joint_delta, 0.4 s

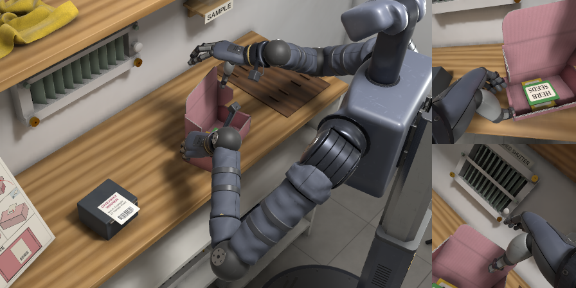R joints 48 22 -52 129 3 -93 52, 530 -40 1119, 50 8 -87, 85 13 50, 96, tips 15 -8 124, 21 102 125, 4 102 125, -13 103 122, -28 101 104. L joints 25 39 -44 128 24 -75 78, 461 81 952, 4 -47 -88, -99 -15 4, 47, tips 15 -16 124, 21 -78 125, 4 -78 125, -13 -78 122, -27 -80 109. Torso joints 757. Base. Camera -165 1223 2268, 33 -63 -70, -87 -50 5

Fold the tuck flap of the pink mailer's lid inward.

R487506494500489512504464t499520500i500481500m500479500r500479500l500495503 L486490487484471518499501i500500500m500501500r500500500l500500500 B500500500
